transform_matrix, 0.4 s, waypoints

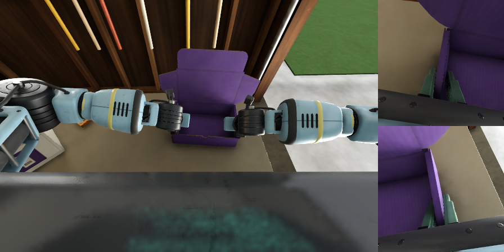R 470 -188 887, 52 -6 -85, -7 -100 3, 11. L 489 53 900, 56 0 -83, -10 -99 -6, 21. Base. Head 0 56. Camera 122 0 1399, 56 0 -83, 0 -100 0
right matrix: 0.849 -0.065 0.525 0.470 -0.037 -0.997 -0.064 -0.188 0.527 0.035 -0.849 0.887; gripper: 0.011
left matrix: 0.825 -0.102 0.556 0.489 -0.119 -0.993 -0.005 0.053 0.553 -0.062 -0.831 0.900; gripper: 0.021
base: 0.000 0.000 0.000
head: -0.001 0.977

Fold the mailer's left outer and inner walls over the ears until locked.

right matrix: 0.842 -0.072 0.535 0.469 -0.032 -0.996 -0.083 -0.190 0.539 0.053 -0.841 0.879; gripper: 0.009
left matrix: 0.826 -0.092 0.556 0.491 -0.124 -0.992 0.021 0.059 0.549 -0.087 -0.831 0.899; gripper: 0.009
head: 0.000 0.977
